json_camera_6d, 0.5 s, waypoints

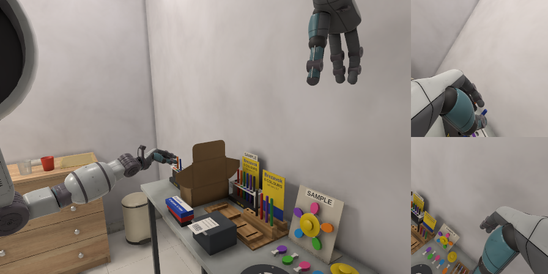R 252 -123 497, 4 98 21, 76 -17 63, 119, tips 21 -14 152, 30 130 154, 6 130 155. L -168 118 1277, 90 24 36, 26 35 -90, 19, tips 21 -38 153, 30 -78 155, 5 -78 155. Base. Camera 542, -4 -98 -21
{"right": {"position": [0.252, -0.123, 0.497], "rotation": [-0.649, -0.138, 0.748, 0.759, -0.168, 0.628], "gripper": 0.119, "thumb": [0.021, -0.014, 0.152], "index": [0.030, 0.130, 0.154], "middle": [0.006, 0.130, 0.155]}, "left": {"position": [-0.168, 0.118, 1.277], "rotation": [0.339, -0.905, -0.258, 0.264, 0.355, -0.897], "gripper": 0.019, "thumb": [0.021, -0.038, 0.153], "index": [0.030, -0.078, 0.155], "middle": [0.005, -0.078, 0.155]}, "base": [0.000, 0.000, 0.000]}

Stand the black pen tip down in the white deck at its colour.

{"right": {"position": [0.253, -0.123, 0.496], "rotation": [-0.649, -0.138, 0.748, 0.760, -0.168, 0.628], "gripper": 0.119, "thumb": [0.021, -0.014, 0.152], "index": [0.030, 0.130, 0.154], "middle": [0.006, 0.130, 0.155]}, "left": {"position": [-0.161, 0.082, 1.260], "rotation": [0.628, -0.591, -0.506, -0.208, 0.499, -0.841], "gripper": 0.019, "thumb": [0.021, -0.038, 0.153], "index": [0.030, -0.078, 0.155], "middle": [0.005, -0.079, 0.155]}, "base": [0.000, 0.000, 0.000]}
